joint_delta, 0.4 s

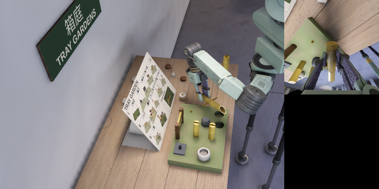R joints -49 112 69 125 58 113 -6, 532 -43 965, -9 33 -94, -97 -25 0, 25. Torso joints 590. Base. Camera 1095 949 2091, -18 -70 -69, -94 33 -10

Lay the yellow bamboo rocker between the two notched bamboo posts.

R361531445549646519961475 T501
